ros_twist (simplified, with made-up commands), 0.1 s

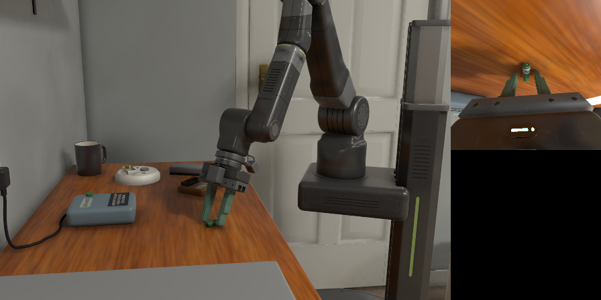R 311 459 18, 16 40 -90, -93 37 0, 36. Camera -11 1386 396, 29 -93 -22, -95 -30 0

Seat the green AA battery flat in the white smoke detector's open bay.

twist: {linear: {x: 0.000, y: 0.000, z: 0.000}, angular: {x: 0.00, y: 0.00, z: 0.00}}
gripper: {position: 0.000}
